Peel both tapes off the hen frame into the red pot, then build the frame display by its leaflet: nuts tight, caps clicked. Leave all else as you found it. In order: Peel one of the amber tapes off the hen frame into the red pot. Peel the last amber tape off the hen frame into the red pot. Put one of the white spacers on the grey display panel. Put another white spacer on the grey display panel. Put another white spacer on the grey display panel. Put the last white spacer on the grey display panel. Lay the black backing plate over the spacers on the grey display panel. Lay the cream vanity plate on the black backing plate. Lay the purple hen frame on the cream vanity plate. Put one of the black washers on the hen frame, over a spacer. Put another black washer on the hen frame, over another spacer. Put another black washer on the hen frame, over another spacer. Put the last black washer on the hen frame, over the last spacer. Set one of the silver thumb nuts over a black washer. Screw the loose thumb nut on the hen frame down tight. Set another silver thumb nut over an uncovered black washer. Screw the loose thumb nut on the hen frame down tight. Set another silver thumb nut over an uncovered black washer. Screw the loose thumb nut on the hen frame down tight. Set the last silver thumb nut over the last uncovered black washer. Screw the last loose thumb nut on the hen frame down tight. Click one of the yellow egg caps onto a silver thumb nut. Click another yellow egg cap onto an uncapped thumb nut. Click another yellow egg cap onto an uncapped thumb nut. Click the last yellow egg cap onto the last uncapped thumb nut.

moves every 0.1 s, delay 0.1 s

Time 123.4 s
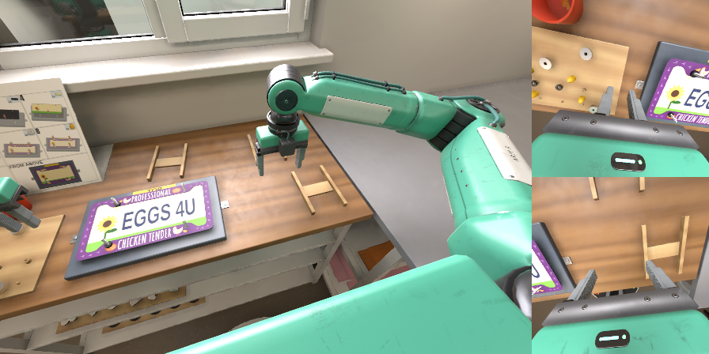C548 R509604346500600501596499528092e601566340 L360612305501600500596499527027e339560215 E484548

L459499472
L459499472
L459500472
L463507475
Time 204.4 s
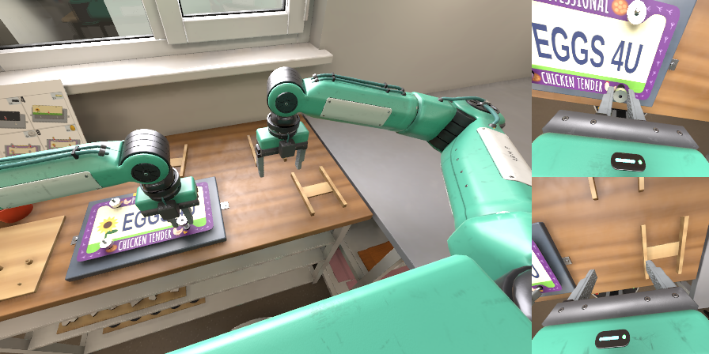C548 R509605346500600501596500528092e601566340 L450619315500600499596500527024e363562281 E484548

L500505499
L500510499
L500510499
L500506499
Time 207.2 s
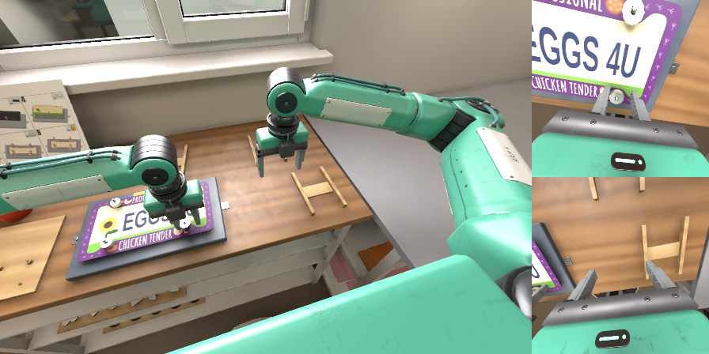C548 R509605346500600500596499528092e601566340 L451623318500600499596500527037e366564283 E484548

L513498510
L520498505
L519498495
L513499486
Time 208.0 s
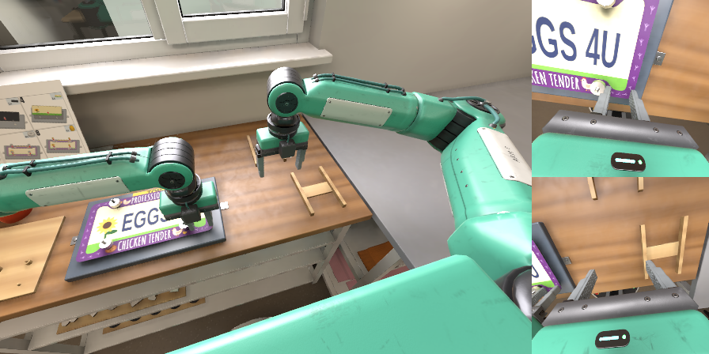C548 R509605346500600501596500528092e600566340 L459623314501600500596499526035e370566288 E484548

L481499491e487496487
L478499501
L482499509
L487499519
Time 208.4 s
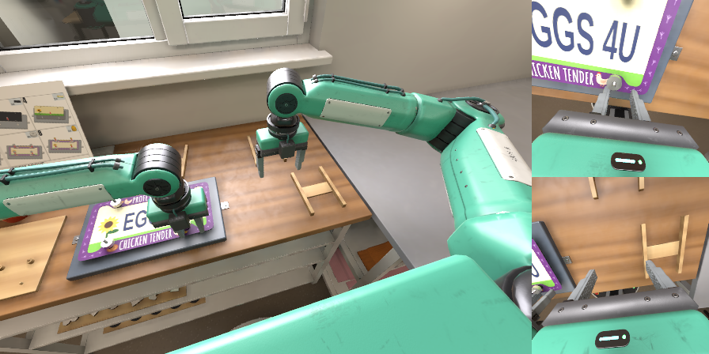C548 R509605346500600501596499528092e601566341 L452624313501600499596500528036e365565283 E484548

L496499519
L502498516
L508498513
L516498509
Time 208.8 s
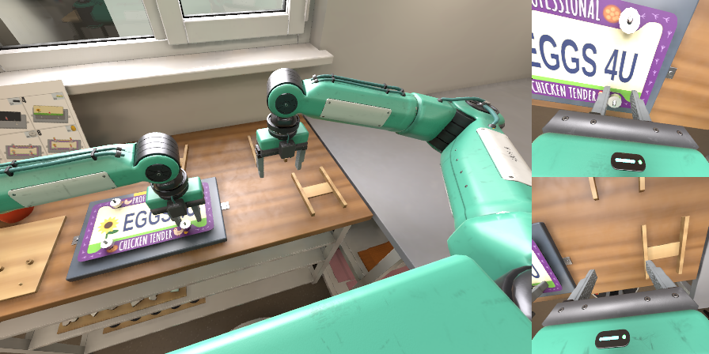C548 R509605346501600501596499528092e601566340 L452624320500600499596501527037e367565285 E484548

L519498500
L516498491
L513499483
L508499477
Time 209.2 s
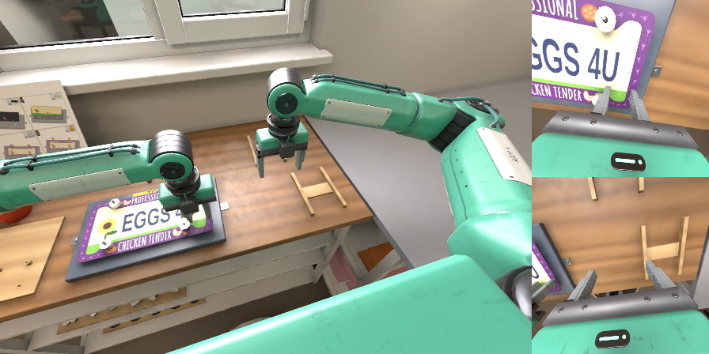C549 R509606346500600500596500528092e600566339 L459623319500600500596500526036e371565288 E484548

L501499475e496497497
L495499477e492497493
L485500482
L478499491
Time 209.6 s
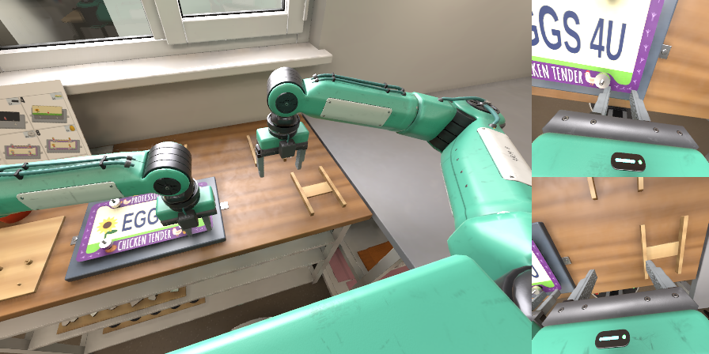C548 R509605346500600501596500528092e600566340 L457623310500600500596500527036e367564286 E484548

L478499502
L484499512
L491500514
L496500507
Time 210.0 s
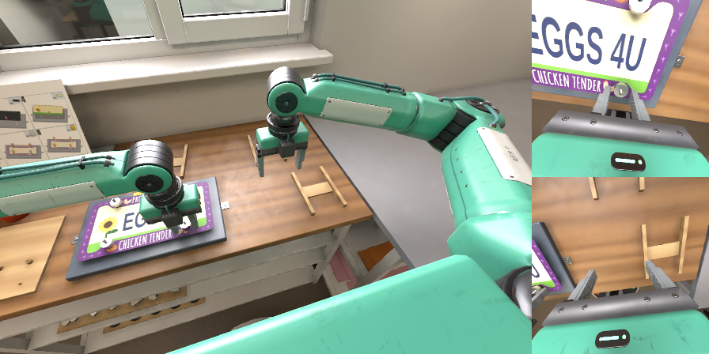C548 R509605346500600501596500528092e601566340 L450623314500600499596500527036e363564281 E484548

L499499501
hold
hold
L500499499500500500476
hold
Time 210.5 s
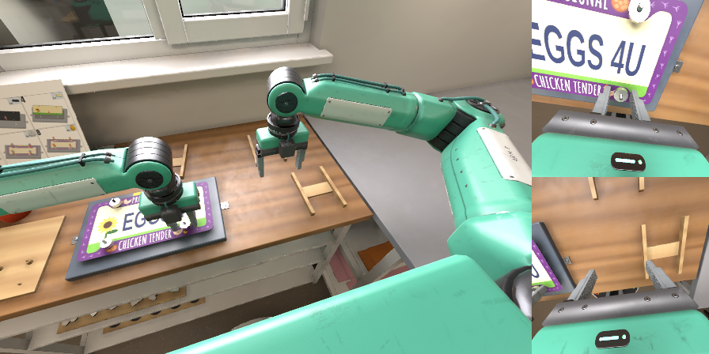C548 R509605346500600501596500528092e600566340 L449623315500600499596500527035e363564281 E484548

hold
hold
L500499499500512500500
L500499499500534500500
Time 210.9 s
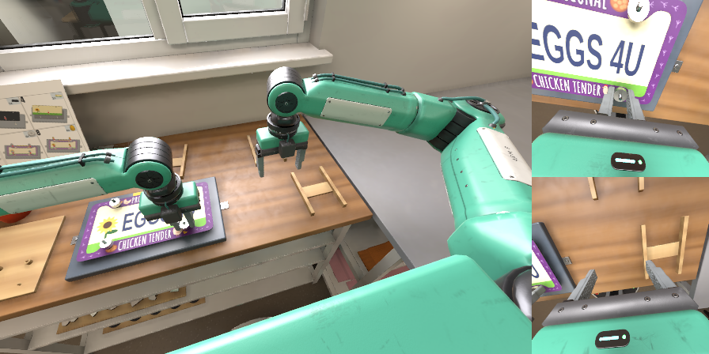C548 R509605346500600501596500528092e600566340 L450623315500600499596500527023e363564281 E484548

L500499499500549500500e501496501
L499499499500553500500
L499499499500554500500
L499499499500554500500e501496501
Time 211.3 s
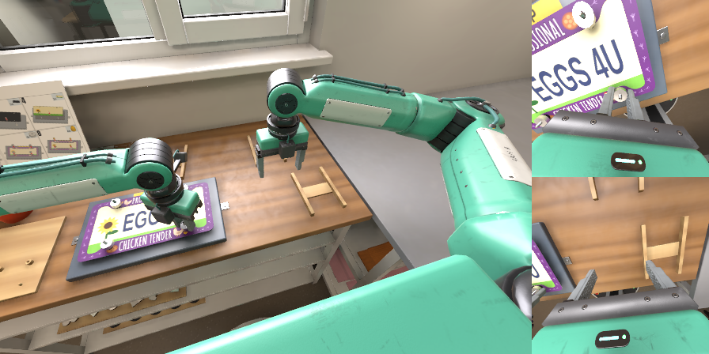C548 R509606346500600501596500528092e600566340 L450624315501600499589499454023e363563281 E484548

L499499499500554500500
L499499499500553500500
L499499499500542500500
L499499499500520500500
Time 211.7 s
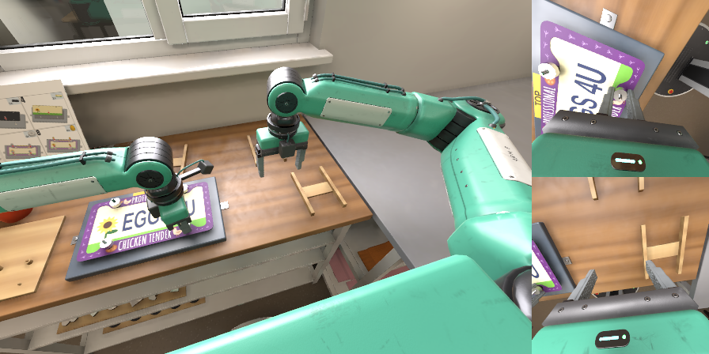C548 R509605346500600501596500528092e600566340 L450623315500600499529499404023e363562282 E484548

hold
hold
L499499499500520500500e501495501
L499499499500540500500
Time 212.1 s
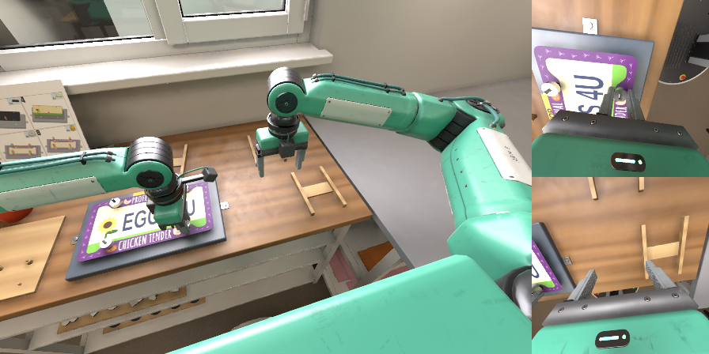C548 R509605346500600501596500528092e600566340 L450623315500600499515499401023e363561282 E484548

L499499499500546500500
L499499499501546500500
L499499499501546500500e502495501
L500499499500545500500
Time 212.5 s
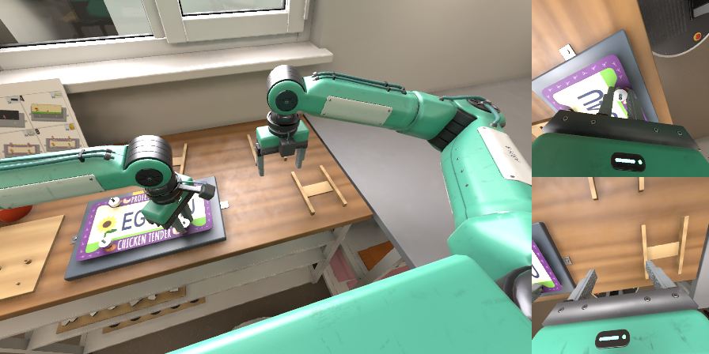C548 R509604346500600501596500528092e600565340 L450622315500600499450499413024e363559282 E484548

L500499499500528500500
hold
hold
hold
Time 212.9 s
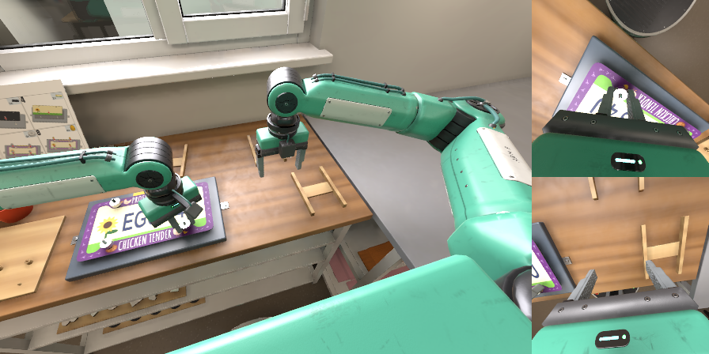C548 R509605346500600501596500528092e600566340 L450623315500600499425499434024e364559282 E484548

L500499498500501500511
hold
L500499499
hold
